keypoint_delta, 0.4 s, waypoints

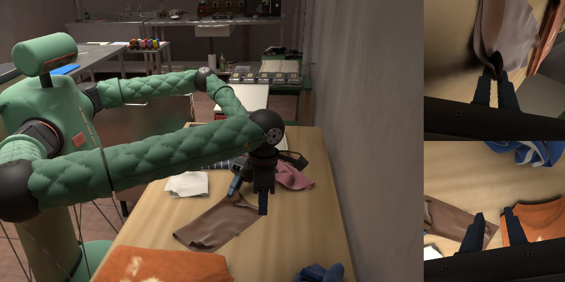R 102 532 681, 0 100 0, -10 0 -99, 30. L 38 713 983, -48 57 -66, -34 -82 -47, 11. Base. Camera 746, -2 46 89, 100 4 0

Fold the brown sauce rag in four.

R500500500 L500496498502506505498496499
